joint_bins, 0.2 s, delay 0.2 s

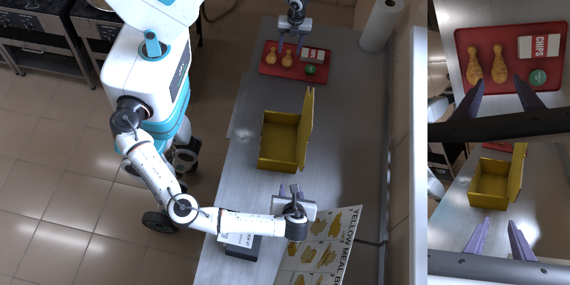R joints 82 44 -80 54 -51 87 -87, 568 -227 999, -7 71 -70, 100 9 -1, 41. L joints 112 65 -121 90 -81 80 -63, 469 424 946, 0 0 -100, 100 9 0, 63. Torso joints 387. Base. Camera 475 -759 2185, -14 47 -87, 97 25 -2

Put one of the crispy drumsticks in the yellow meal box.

128 129 128 129 128 128 128 81 115 126 127 126 124 115 125 125 128 128 128 128
